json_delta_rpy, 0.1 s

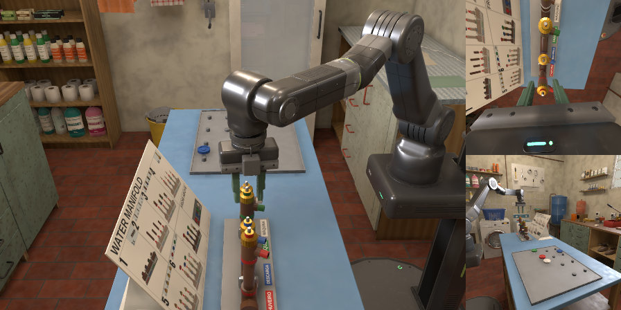R 592 406 283, 0 0 -100, -99 -14 0, 37. Base. Camera 602 1077 791, 2 -85 -52, -100 -1 -3

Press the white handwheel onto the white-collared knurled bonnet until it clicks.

{"arm": {"position": {"x": -0.6, "y": -22.3, "z": -4.8}, "rotation": {"roll": 0.1, "pitch": 0.0, "yaw": 1.4}, "grip": 0.60}}
